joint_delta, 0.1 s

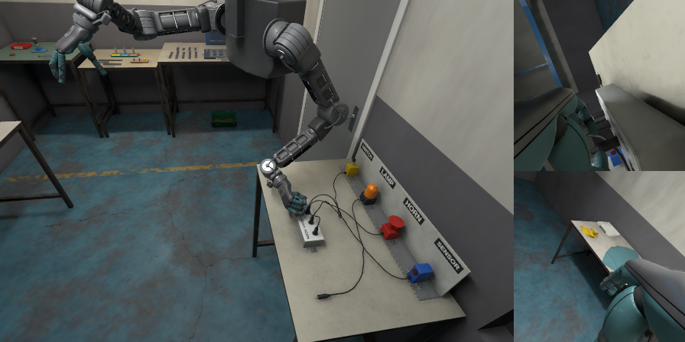R joints 83 18 -62 81 -132 92 -128, 654 -47 1366, 0 0 -100, 100 0 0, 96, tips 15 -12 123, 21 106 124, 4 106 125, -13 107 122. L joints -40 19 -4 102 -59 -91 41, 128 523 920, -59 74 -31, -78 -62 0, 13, tips 16 -27 107, 17 -66 108, 7 -44 66, -10 -42 58. Torso joints 575. Base. Camera 724 917 1693, -48 -58 -66, -79 61 4

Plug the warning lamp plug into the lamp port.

R499500500501500500501500 L476492519600527490474501t501500499i500499500m499500506r500501505 B500500500
